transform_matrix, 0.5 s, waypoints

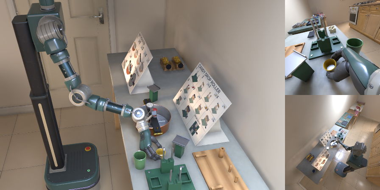R 533 -579 23, 61 -35 -71, -49 -87 0, 37, tips 15 19 125, 24 72 125, 6 70 125, -10 43 56, -22 42 51. Base. Camera 277 -1489 1048, 15 80 -58, 98 -18 0
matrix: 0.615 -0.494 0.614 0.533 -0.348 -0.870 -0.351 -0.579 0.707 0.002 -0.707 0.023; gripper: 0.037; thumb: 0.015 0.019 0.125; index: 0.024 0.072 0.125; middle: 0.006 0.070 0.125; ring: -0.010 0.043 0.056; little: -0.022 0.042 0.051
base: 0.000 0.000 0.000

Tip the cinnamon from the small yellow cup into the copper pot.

matrix: 0.621 -0.486 0.615 0.532 -0.344 -0.874 -0.344 -0.579 0.704 0.002 -0.710 0.023; gripper: 0.057; thumb: 0.015 0.008 0.125; index: 0.024 0.084 0.125; middle: 0.006 0.084 0.125; ring: -0.010 0.042 0.060; little: -0.022 0.041 0.054
base: -0.001 0.001 0.000
